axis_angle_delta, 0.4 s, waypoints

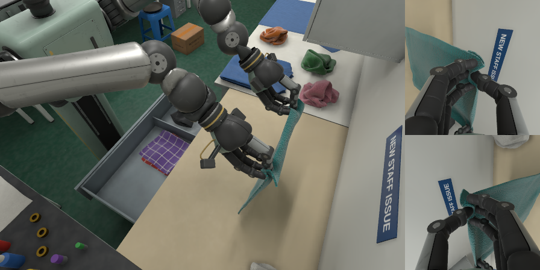R 825 -103 1159, 79 1 -61, -61 3 -79, 1, tips 0 -8 143, 23 0 143, 0 11 146, -23 0 143. L 824 103 1157, 79 -1 -62, 62 2 79, 1, tips 0 6 142, 23 -1 143, 0 -12 147, -23 0 143. Base. Camera 832 -357 1592, -32 49 -81, 87 49 -4

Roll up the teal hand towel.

right position: 0.0 0.0 0.0; rotation: -0.05 -0.65 -0.76 0.1; gripper: 0.0; thumb: 0.0 1.8 -1.0; index: 0.0 -0.2 -0.1; middle: 0.0 -1.5 -0.5; ring: 0.0 -0.3 -0.2
left position: 0.0 0.0 0.0; rotation: -0.45 -0.63 0.63 0.1; gripper: 0.0; thumb: 0.0 -1.6 -0.9; index: 0.0 0.3 -0.1; middle: 0.0 1.5 -0.6; ring: 0.0 0.3 -0.2
base: 0.0 0.0 0.0
